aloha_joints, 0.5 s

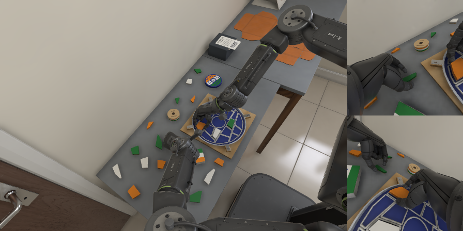R joints 90 29 -125 106 27 -39 117, 512 -24 31, -4 34 -94, 99 12 0, 18, tips 13 17 104, 13 58 105, 5 37 61, -8 34 54, -18 33 49. L joints 87 37 -122 100 30 -35 109, 552 89 22, 0 -34 -94, -100 2 0, 17, tips 13 -19 105, 13 -60 105, 5 -37 62, -8 -34 56, -17 -32 50. Torso joints 675. Base. Camera 301 350 757, 39 -40 -83, -81 -58 -9
[1.518, 0.639, -2.127, 1.739, 0.530, -0.603, 1.899, 0.21, 0.013, -0.019, 0.105, 0.013, -0.060, 0.105, 0.005, -0.037, 0.062, -0.008, -0.034, 0.056, -0.017, -0.032, 0.050, 1.576, 0.504, -2.185, 1.842, 0.464, -0.676, 2.048, 0.22, 0.013, 0.017, 0.104, 0.013, 0.058, 0.105, 0.005, 0.037, 0.061, -0.008, 0.034, 0.054, -0.018, 0.033, 0.049, 0.675, 0.000, 0.000, 0.000]

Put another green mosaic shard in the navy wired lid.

[1.480, 0.634, -2.110, 1.720, 0.497, -0.611, 1.919, 0.07, 0.012, -0.028, 0.105, 0.013, -0.053, 0.105, 0.005, -0.037, 0.062, -0.008, -0.034, 0.056, -0.018, -0.032, 0.050, 1.559, 0.501, -2.182, 1.827, 0.453, -0.672, 2.048, 0.26, 0.013, 0.015, 0.104, 0.013, 0.060, 0.105, 0.005, 0.037, 0.061, -0.008, 0.034, 0.054, -0.017, 0.033, 0.049, 0.675, 0.000, 0.000, 0.000]
